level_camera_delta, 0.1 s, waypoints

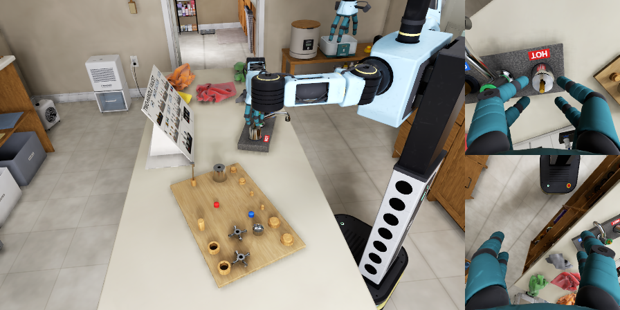R 451 398 1336, 0 100 0, -70 0 -71, 112, tips 19 -66 131, 19 66 131, -19 66 131, -19 -66 131. L 69 644 1082, 0 100 0, -38 0 -93, 41, tips 19 29 130, 19 -29 131, -19 -28 131, -19 28 131. Base. Camera 767, -2 61 80, 100 4 0

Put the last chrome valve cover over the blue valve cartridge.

R500500500500500500500 L500479500500500500499t500500500i500500500m500500500r500500500 B500500500
